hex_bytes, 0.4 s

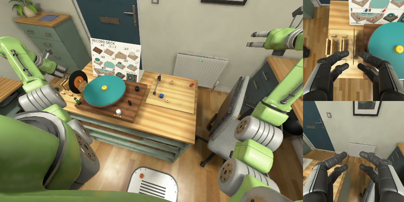R 472 254 518, 3 45 89, 100 0 -4, 30, tips 18 -23 147, 18 23 147, -18 23 147, -18 -23 147. L -551 489 558, 11 90 41, 96 0 -27, 22, tips 18 19 146, 18 -19 146, -18 -19 146, -18 19 146. Base. Head 15 54. Camera 707, 0 81 59, 100 0 0

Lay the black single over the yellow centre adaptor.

7FF802805800800800C3A8008008008008008008008008008008008007FF8089D1800800800D36800800800800800800800800800800800800800800800800800
